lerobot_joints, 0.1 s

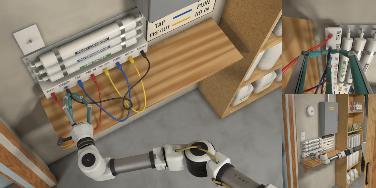R joints 73 -8 -90 59 -18 -76 128, 857 160 876, 98 -15 -16, 6 -50 86, 6, tips 0 -9 199, 8 5 199, -9 4 199. Torso joints 219. Base. Camera 234 211 2092, 37 -21 -90, -49 -87 0
{"j1.pos": 73.2, "j2.pos": -7.8, "j3.pos": -90.1, "j4.pos": 58.8, "j5.pos": -17.7, "j6.pos": -76.4, "j7.pos": 127.6, "grip.pos": 4, "thumb_x.pos": 0.0, "thumb_y.pos": -9.1, "thumb_z.pos": 198.9, "index_x.pos": 8.1, "index_y.pos": 5.4, "index_z.pos": 198.7, "middle_x.pos": -8.7, "middle_y.pos": 4.5, "middle_z.pos": 198.7, "t1.pos": 218.8, "forward.pos": 0.0, "left.pos": 0.0, "turn_left.pos": 0.0}

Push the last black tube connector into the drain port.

{"j1.pos": 73.9, "j2.pos": -8.8, "j3.pos": -90.1, "j4.pos": 54.9, "j5.pos": -17.3, "j6.pos": -73.7, "j7.pos": 128.2, "grip.pos": 0, "thumb_x.pos": 0.0, "thumb_y.pos": -2.5, "thumb_z.pos": 196.8, "index_x.pos": 0.0, "index_y.pos": 0.2, "index_z.pos": 196.1, "middle_x.pos": -0.4, "middle_y.pos": 0.4, "middle_z.pos": 195.7, "t1.pos": 218.7, "forward.pos": 0.2, "left.pos": -0.1, "turn_left.pos": 0.0}
